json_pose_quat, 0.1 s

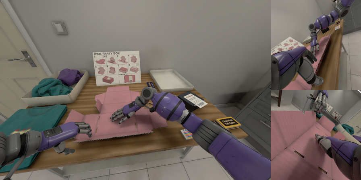R 538 -19 -18, 2 6 -100, -2 100 6, 30, tips 55 104 74, 27 143 97, 4 155 100, -18 144 99. L 389 185 78, 14 -15 -98, -65 73 -21, 60, tips 15 -10 124, 21 -84 126, 4 -84 125, -12 -85 122. Base. Camera 190 -11 463, 80 -11 -59, -13 -99 0
{"right": {"position": [0.538, -0.019, -0.018], "rotation": [0.012, -0.009, 0.999, 0.028], "gripper": 0.030, "thumb": [0.055, 0.104, 0.074], "index": [0.027, 0.143, 0.097], "middle": [0.004, 0.155, 0.100], "ring": [-0.018, 0.144, 0.099]}, "left": {"position": [0.389, 0.185, 0.078], "rotation": [0.039, -0.356, 0.929, -0.096], "gripper": 0.060, "thumb": [0.015, -0.010, 0.124], "index": [0.021, -0.084, 0.126], "middle": [0.004, -0.084, 0.125], "ring": [-0.012, -0.085, 0.122]}, "base": [0.000, 0.000, 0.000]}

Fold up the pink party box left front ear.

{"right": {"position": [0.536, -0.025, -0.033], "rotation": [0.002, -0.008, 1.000, -0.016], "gripper": 0.015, "thumb": [0.056, 0.104, 0.074], "middle": [0.005, 0.128, 0.122], "ring": [-0.018, 0.142, 0.101]}, "left": {"position": [0.392, 0.185, 0.077], "rotation": [0.043, -0.361, 0.926, -0.103], "thumb": [0.015, -0.009, 0.124], "index": [0.021, -0.085, 0.126], "middle": [0.004, -0.085, 0.125]}}
